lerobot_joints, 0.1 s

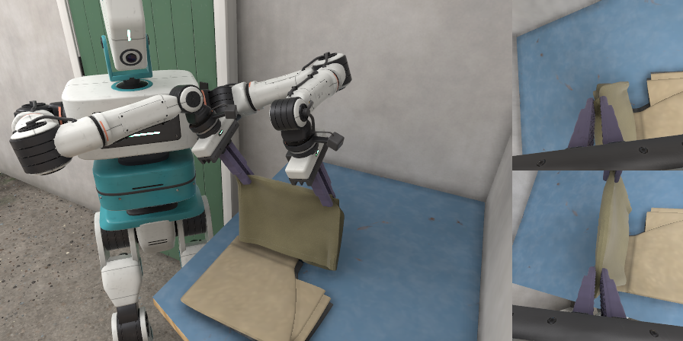R joints 101 -10 -80 102 -92 67 73, 253 249 1030, 3 53 -85, 69 -63 -36, 9. L joints 132 58 -122 110 95 -109 -92, 398 407 1028, -6 45 -89, 68 -63 -36, 11. Torso joints 328. Base. Camera 1064 25 1533, -83 25 -50, 29 96 1
{"right_j1.pos": 101.5, "right_j2.pos": -9.9, "right_j3.pos": -79.7, "right_j4.pos": 101.8, "right_j5.pos": -92.0, "right_j6.pos": 67.4, "right_j7.pos": 72.6, "right_grip.pos": 7, "left_j1.pos": 132.0, "left_j2.pos": 57.5, "left_j3.pos": -122.0, "left_j4.pos": 110.4, "left_j5.pos": 94.8, "left_j6.pos": -109.0, "left_j7.pos": -92.1, "left_grip.pos": 9, "t1.pos": 327.7, "forward.pos": 0.0, "left.pos": 0.0, "turn_left.pos": 0.0}

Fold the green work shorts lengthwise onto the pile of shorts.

{"right_j1.pos": 100.6, "right_j2.pos": -9.1, "right_j3.pos": -80.7, "right_j4.pos": 102.6, "right_j5.pos": -92.7, "right_j6.pos": 66.6, "right_j7.pos": 72.4, "right_grip.pos": 6, "left_j1.pos": 130.7, "left_j2.pos": 56.9, "left_j3.pos": -122.0, "left_j4.pos": 110.4, "left_j5.pos": 94.3, "left_j6.pos": -107.9, "left_j7.pos": -91.4, "left_grip.pos": 6, "t1.pos": 327.7, "forward.pos": 0.0, "left.pos": 0.0, "turn_left.pos": 0.0}
